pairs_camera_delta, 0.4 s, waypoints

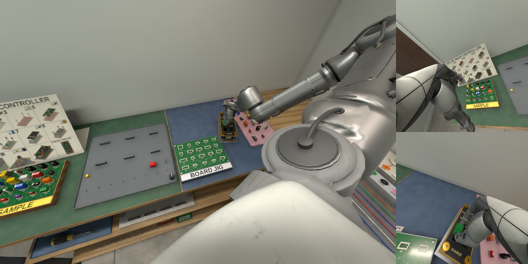R 146 -57 769, -17 73 66, -3 -68 74, 11, tips 16 32 134, 16 69 135, 7 49 68, -11 47 60. L -600 68 241, 0 66 75, 63 58 -51, 104, tips 9 10 133, 25 -112 135, 6 -113 135, -11 -113 131. Base. Head -39 48. Camera 644, 0 -66 -75

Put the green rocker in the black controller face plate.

R: position x=+14 y=+9 z=+9 rotation rx=-0.1 ry=+2.3 rz=+2.6 grip=-11 thumb thumb_x=+1 thumb_y=+14 thumb_z=-4 index index_x=+2 index_y=-14 index_z=-4 middle middle_x=+0 middle_y=+0 middle_z=+0 ring ring_x=+0 ring_y=+0 ring_z=+0 | L: position x=-1 y=+0 z=+1 | base forward=+0 left=+0 turn_left=+0.0 | head pan=+0.1 tilt=+0.0
